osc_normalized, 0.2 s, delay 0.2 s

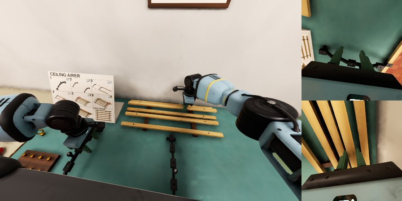R 657 -149 58, 0 0 -100, 100 1 0, 23. L 326 300 107, -1 -1 -100, -100 -2 1, 50. Base. Head 8 44. Camera 173 12 563, 71 10 -69, 14 -99 0

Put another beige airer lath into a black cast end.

[-0.188, -0.147, 0.013, 0.000, 0.000, 0.000, 1.00, 0.000, 0.000, 0.000, 0.000, 0.000, 0.000, 0.09, 0.000, 0.000, 0.000, 0.000, 0.000]
